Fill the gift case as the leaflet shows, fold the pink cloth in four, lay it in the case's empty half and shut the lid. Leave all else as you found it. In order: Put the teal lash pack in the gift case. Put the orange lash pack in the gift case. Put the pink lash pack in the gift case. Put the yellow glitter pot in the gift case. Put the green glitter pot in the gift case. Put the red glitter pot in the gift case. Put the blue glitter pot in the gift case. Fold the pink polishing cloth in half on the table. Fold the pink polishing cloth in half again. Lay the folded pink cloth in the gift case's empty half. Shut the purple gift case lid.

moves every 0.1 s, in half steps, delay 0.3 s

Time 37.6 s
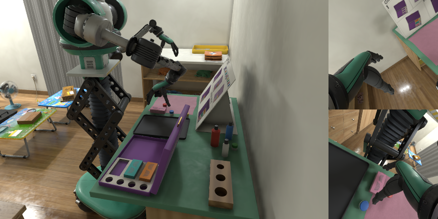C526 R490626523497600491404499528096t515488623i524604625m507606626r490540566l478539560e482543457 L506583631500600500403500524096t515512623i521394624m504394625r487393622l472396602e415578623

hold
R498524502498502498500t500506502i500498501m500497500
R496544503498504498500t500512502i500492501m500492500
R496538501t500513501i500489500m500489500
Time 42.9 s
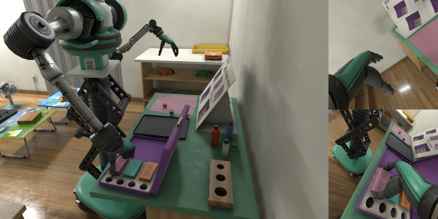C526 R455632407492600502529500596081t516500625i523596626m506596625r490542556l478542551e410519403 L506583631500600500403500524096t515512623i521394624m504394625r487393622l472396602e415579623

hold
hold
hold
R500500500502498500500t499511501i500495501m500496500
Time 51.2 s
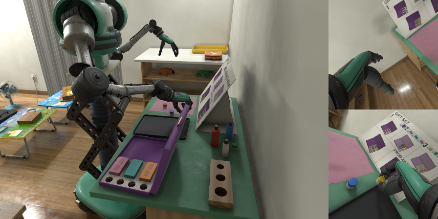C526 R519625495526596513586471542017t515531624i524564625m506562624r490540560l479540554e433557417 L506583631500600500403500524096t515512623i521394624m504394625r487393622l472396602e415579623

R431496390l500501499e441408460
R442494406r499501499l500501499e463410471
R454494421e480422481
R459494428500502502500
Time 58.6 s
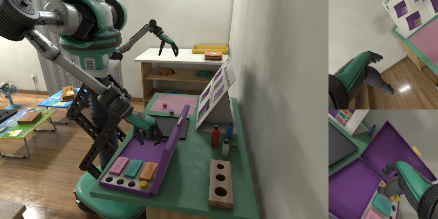C526 R484615426506600499600494492035t514521624i524571625m506572625r490541565l479539559e406508404 L506583631500600500403500524096t515512623i521394624m504394625r487393622l472396602e415578623

R564480615501500504500
R577478605
R598474571500500502500
R617472533500500502500
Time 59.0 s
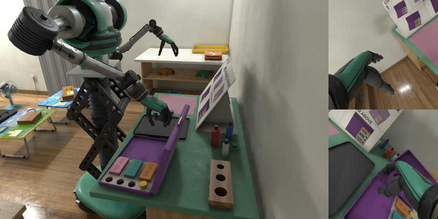C526 R495612454502600500600498494035t514521624i524571625m506572625r490540566l479539560e420523403 L506583631500600500403500524096t515512623i521394624m504394625r487393622l472396602e415578623

R626470494
R626472464e560510520
R622476443e552500517
R618480432
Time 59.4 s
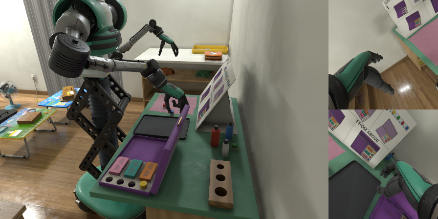C526 R517607467500600500600500494035t515521624i524571625m506572625r490540566l479539560e437536408 L506583631500600500403500524096t515512623i521394624m504394625r487393622l472396602e415578623

R613486424
R610490415
R604496411
R596508413
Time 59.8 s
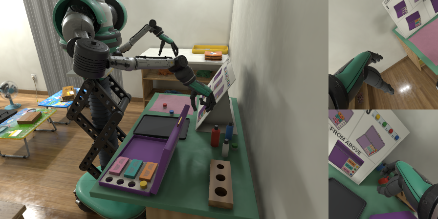C526 R543602455499600500600501494035t515521624i524571625m506572625r490540566l479539560e449537413 L506583631500600500403500524096t515512623i521394624m504394625r487393622l472396602e415579623

R571538434
R542570459
R517586478e524528533
R505584489e517526528
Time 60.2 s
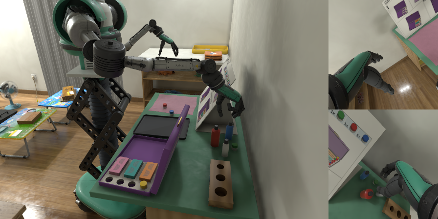C526 R565603439499600501600501494035t515521624i524571625m506572625r490540566l479539560e461539422 L506582631500600500403500524096t515512623i521394624m504394625r487393622l472396602e415579623

R499572492
R499556496
R499530496
R498510498
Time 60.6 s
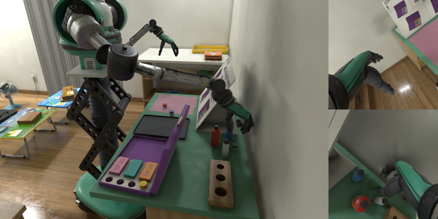C526 R569620435499600500600501494035t515521624i524571625m506572625r490540566l479539560e465545429 L506583631500600500403500524096t515512623i521394624m504394625r487393622l472396602e415579623

hold
hold
hold
R501524496
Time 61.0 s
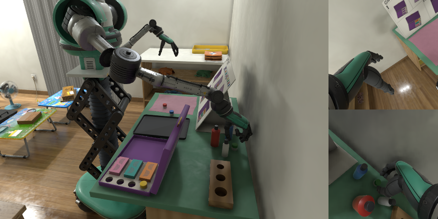C526 R569625435500600500600500494035t515521624i524571625m506572625r490540566l479539560e466547430 L506583631500600500403500524096t515512623i521394624m504394625r487393622l472396602e415579623

R503542494500502500500
R502538496
R502520498
R500506500
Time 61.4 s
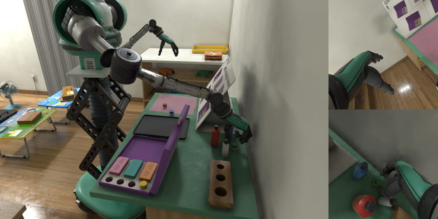C526 R569630434500600500600500493035t515521624i524571625m506572625r490540566l479539560e467549433 L506583631500600500403500524096t515512623i521394624m504394625r487393622l472396602e415579623

hold
hold
hold
R500500500t500503500i500497500m500497500
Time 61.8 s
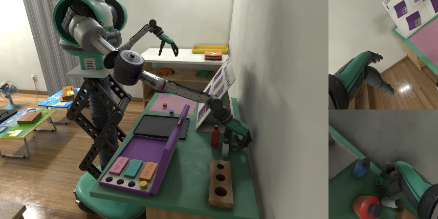C526 R569632434500600500600500493035t515521624i524571625m506572625r490540566l479539560e468550435 L506583631500600500403500524096t515512623i521394624m504394625r487393622l472396602e415579623

Rt500509500i500491500m500492500
Rt500507500i500494500m500494500
Rt501507499i499497499m500497499l500500499
Rt500501500i500497500m500498500l500501500
Rt500499500i500499500m500496500
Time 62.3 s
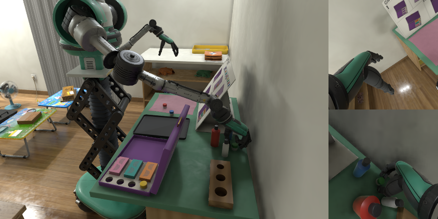C526 R569632434500600500600500493024t515527624i524566626m507566625r490540566l479539560e468550435 L506583631500600500403500524096t515512623i521394624m504394625r487393622l472396602e415579623

Ri500501500l500500501
Rt501505499i499497499m500499499
Rt502514496i499493498m500497498r500500498l501500498
Rr500500497
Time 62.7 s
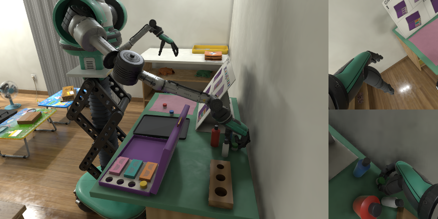C526 R569632434500600500600500493020t515528624i524564625m506563625r490540566l478539559e468550435 L506583631500600500403500524096t515512623i521394624m504394625r487393622l472396602e415579623

R500494500t501513496i499492498m499495498r500500497l501500497
R504470499t501514496m499494498r500500497l501500497
R502442496500498500500i498491497r500500497
R480414495500486500500t502515496i498490497r500500497l500500498
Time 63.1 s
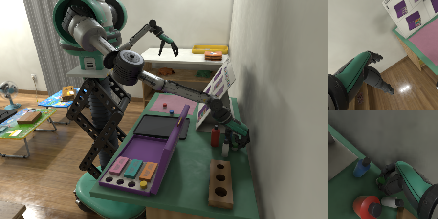C526 R569632434500600500600500493017t515531624i524564625m507562624r490540563l479539558e467550435 L506583631500600500403500524096t515512623i521394624m504394625r487393622l472396602e415579623

R452398498500472500500t502516495i498489497m500494498r500500497l500500498
R430392499500464500500t502518494i499488497m500493497l500500498e428444418
R417394501500462502500t502520493i498487496m500492497r500501498l500501498e423440428
R413398503502460502500l500501498
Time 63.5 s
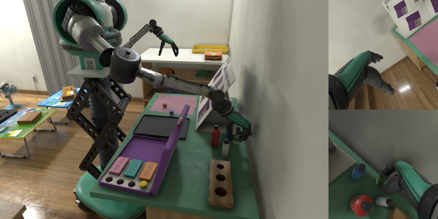C526 R567618433500600499600500500016t515532624i523563625m506561624r490540560l479539555e460543423 L506583631500600500403500524096t515512623i521394624m504394625r487393622l472396602e415579623

R411404501502460502500t503520493r500501499
R404410494502460502500
R397418487502460502500r499501499l500501499
R390430478502468502500
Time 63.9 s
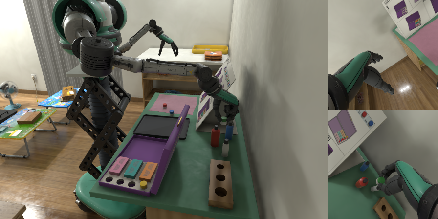C526 R549596433501600499596499527015t514532624i523563626m506561624r490541558l479540552e443531409 L506583631500600500403500524096t515512623i521394624m504394625r487393622l472396602e415578623

R385444469502478502500
R382464459502484502500r500502499
R383484451502488502500e397438505
R387508441502492502500
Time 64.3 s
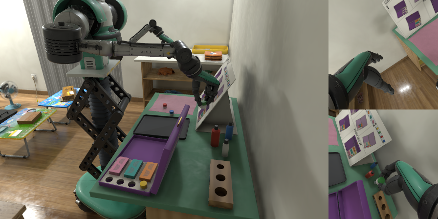C526 R527579430501600499586499550015t514532624i523563626m506561625r490542557l478541551e422518403 L506583631500600500403500524096t515512623i521394624m504394625r487393622l472396602e415578623

R391528436502494502500
R402552431502496502500
R412570428
R424582430
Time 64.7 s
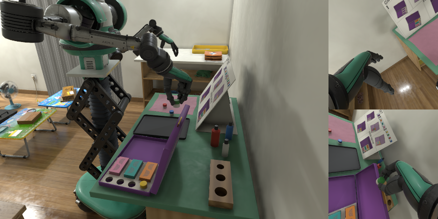C526 R502578418501600499582499557015t514532624i523563626m506561625r490543556l478541551e401506405 L506583631500600500403500524096t515512623i521394624m504394625r487393622l472396602e415579623

R434590431
R440596432
R444598434
R448598437
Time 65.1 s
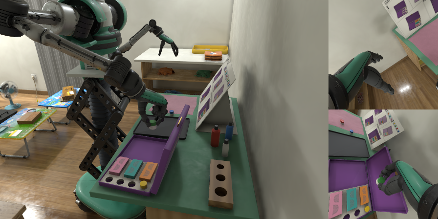C526 R484593403501600500582499558015t514532624i523563626m506561625r490543556l478541551e396506407 L506582631500600500403500524096t515512623i521394624m504394625r487393622l472396602e415579623

R453594444
R469578462
R484560482
R495538495
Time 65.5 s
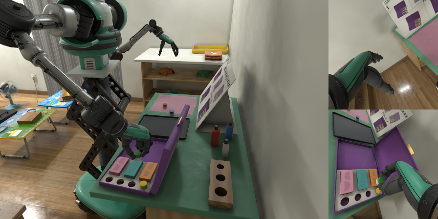C526 R472615389500600501582499558015t514532624i523563626m506561625r490543556l478541551e401514405 L506582631500600500403500524096t515512623i521394624m504394625r487393622l472396602e415579623

R498520500
R500508500
hold
hold
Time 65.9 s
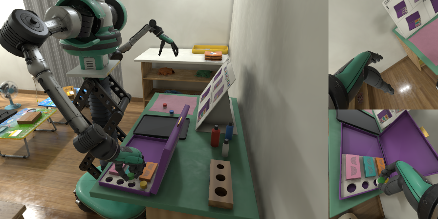C526 R469626385500600500582500558015t514532624i523563626m506561625r490543556l478541551e407518404 L506583631500600500403500524096t515512623i521394624m504394625r487393622l472396602e415579623

R500500500
hold
hold
R500500500t503519493i498487495m500493497
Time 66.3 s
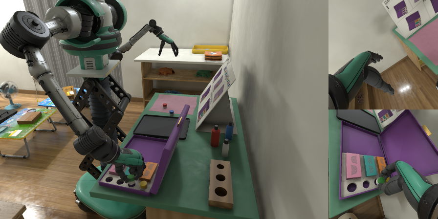C526 R469627385500600500582500558015t514532624i523563626m506561625r490543556l478541551e407518404 L506583631500600500403500524096t515512623i521394624m504394625r487393622l472396602e415579623

R500506500504500501500
R500510500510500501500
R502508500
R500506500504500501500
R498506500
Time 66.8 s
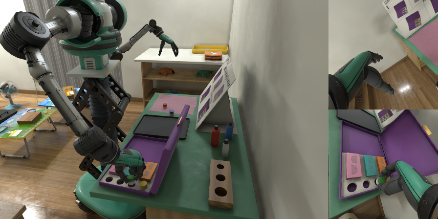C526 R469628385500600502582499558015t514532624i523563625m506561624r490543556l478541551e407520404 L506583631500600500403500524096t515512623i521394624m504394625r487393622l472396602e415579623

R500504500
hold
hold
R500500500
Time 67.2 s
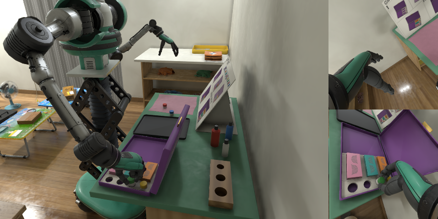C526 R469629385500600505582497558015t514532623i523563625m506561624r490543556l478541551e408522404 L506583631500600500403500524096t515512623i521394624m504394625r487393622l472396602e415579623

hold
hold
R500492500
R502486500
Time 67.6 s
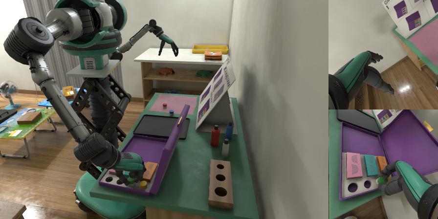C526 R469630385500600505582497558015t514532623i523563625m506561624r490543556l478541551e408522404 L506583631500600500403500524096t515512623i521394624m504394625r487393622l472396602e415579623

hold
R500496500
hold
hold
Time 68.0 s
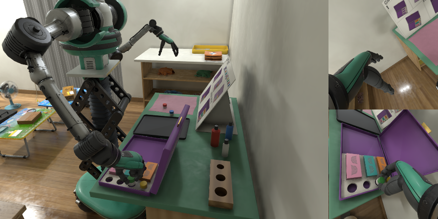C526 R469628385500600505582498558015t514532623i523563625m506561624r490543556l478541551e406522404 L506583631500600500403500524096t515512623i521394624m504394625r487393622l472396602e415579623

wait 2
R498502500
R498504500
R500506500
R502506500
R500504500i498486495
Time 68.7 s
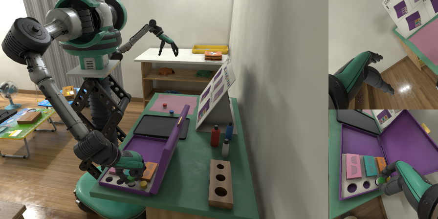C526 R469628385499600505582498558015t514532623i523563625m506561624r490543556l478541551e407522404 L506583631500600500403500524096t515512623i521394624m504394625r487393622l472396602e415579623

R500502500
R500502500
R500502502498500502500
R500502502
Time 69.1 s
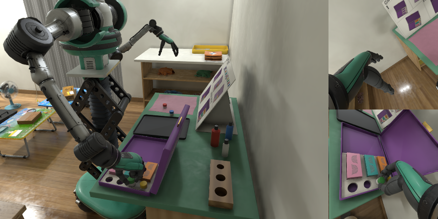C526 R469629385500600505582497558015t514532623i524563625m506561624r490543556l478541551e408522404 L506583631500600500403500524096t515512623i521394624m504394625r487393622l472396602e415579623

R498502502
hold
hold
R500492498502500498500
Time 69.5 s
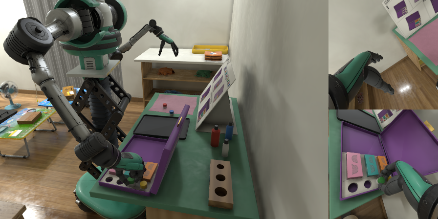C526 R469630385499600504582499558015t514532623i524563625m506561624r490543556l478541551e408522404 L506583631500600500403500524096t515512623i521394624m504394625r487393622l472396602e415579623

R501486496
hold
R500496500
hold
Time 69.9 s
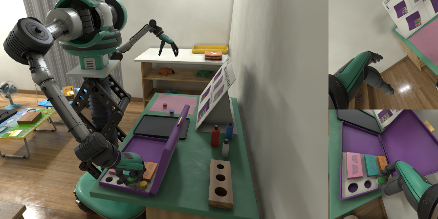C526 R469629385500600505582498558015t514532623i524563625m506561624r490543556l478541551e407522404 L506583631500600500403500524096t515512623i521394624m504394625r487393622l472396602e415579623

hold
hold
hold
hold
